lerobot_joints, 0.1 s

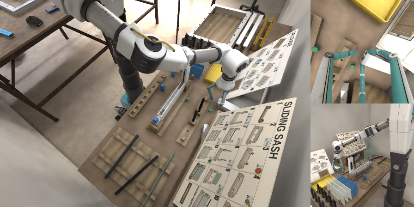R joints 66 8 -96 62 71 -69 62, 643 5 841, 3 0 -100, 100 -6 3, 45, tips 0 -27 199, 26 14 200, -25 15 200. Torso joints 529. Base. Camera 610 -532 1590, -31 40 -86, 86 51 -7
{"j1.pos": 65.9, "j2.pos": 8.3, "j3.pos": -96.4, "j4.pos": 62.0, "j5.pos": 70.6, "j6.pos": -69.5, "j7.pos": 61.9, "grip.pos": 26, "thumb_x.pos": 0.0, "thumb_y.pos": -27.5, "thumb_z.pos": 199.5, "index_x.pos": 25.5, "index_y.pos": 14.4, "index_z.pos": 199.5, "middle_x.pos": -25.5, "middle_y.pos": 14.9, "middle_z.pos": 200.0, "t1.pos": 529.5, "forward.pos": 0.0, "left.pos": 0.0, "turn_left.pos": 0.0}

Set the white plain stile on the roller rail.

{"j1.pos": 67.8, "j2.pos": 12.7, "j3.pos": -95.7, "j4.pos": 73.0, "j5.pos": 70.2, "j6.pos": -73.4, "j7.pos": 67.5, "grip.pos": 17, "thumb_x.pos": 0.0, "thumb_y.pos": -27.7, "thumb_z.pos": 199.5, "index_x.pos": 19.5, "index_y.pos": 13.4, "index_z.pos": 198.5, "middle_x.pos": -21.2, "middle_y.pos": 12.7, "middle_z.pos": 199.0, "t1.pos": 529.5, "forward.pos": 0.0, "left.pos": 0.2, "turn_left.pos": 0.0}
